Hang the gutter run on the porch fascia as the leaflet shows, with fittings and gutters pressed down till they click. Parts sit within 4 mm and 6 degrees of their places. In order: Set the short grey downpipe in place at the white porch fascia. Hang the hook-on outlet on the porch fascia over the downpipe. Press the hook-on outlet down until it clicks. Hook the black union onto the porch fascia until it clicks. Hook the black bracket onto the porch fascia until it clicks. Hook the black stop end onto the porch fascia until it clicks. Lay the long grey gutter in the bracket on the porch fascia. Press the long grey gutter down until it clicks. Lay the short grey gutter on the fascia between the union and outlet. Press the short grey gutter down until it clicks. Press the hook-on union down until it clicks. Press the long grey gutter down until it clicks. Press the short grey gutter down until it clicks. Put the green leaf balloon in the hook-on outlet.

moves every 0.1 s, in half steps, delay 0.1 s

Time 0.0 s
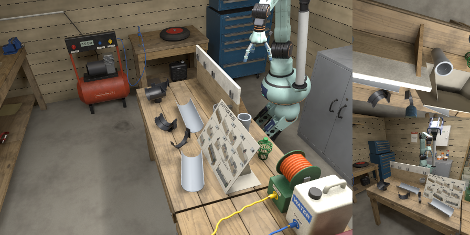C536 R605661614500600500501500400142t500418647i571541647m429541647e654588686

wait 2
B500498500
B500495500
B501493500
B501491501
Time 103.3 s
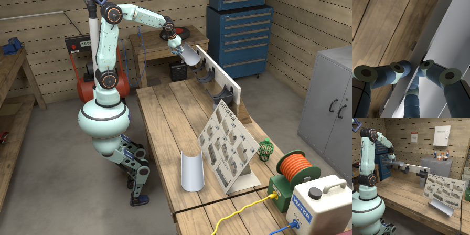C536 R497680691524590537591466524000t500492645i504504646m495504645e413594629

R555538523504500498500
R532522507
hold
R501500498
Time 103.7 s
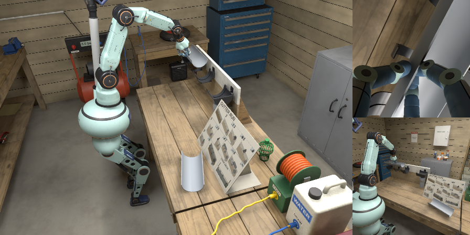C536 R506687696524589538591465524000t500492645i504504646m495504645e420597633

hold
hold
hold
R510506485503502492500
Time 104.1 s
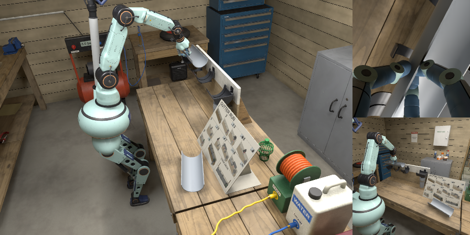C536 R506687695525589538590465524000t500492645i504504646m495504645e420597633

R520514470506502487500
R523526467508502488500
R518536474507502490500
R510536485
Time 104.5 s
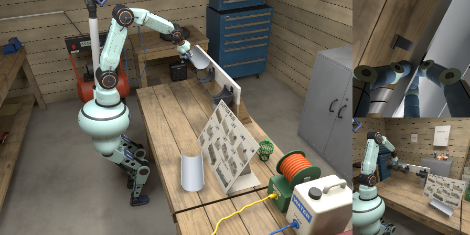C536 R510691690531585542588457521000t500492645i504504646m495504645e421597631

R503532495499500497500
R498530503
R496532512
R496534509
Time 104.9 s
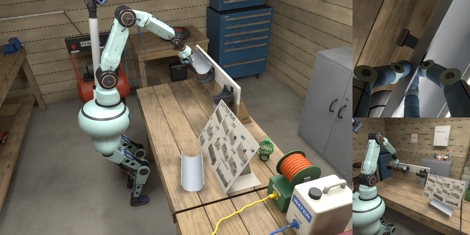C536 R511699690533585542587456521000t500492645i504504646m495504645e424599633

R498538503
R499534502
R499530504
R502516501
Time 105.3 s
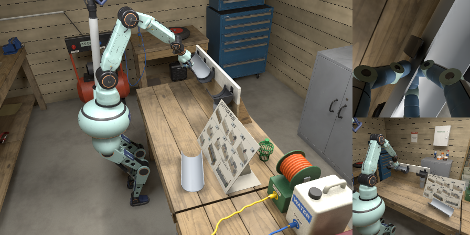C536 R510706690533585541587456521000t500492645i504504646m495504645e427601634

R501506498
hold
hold
Rt500525483i469480469m531481470
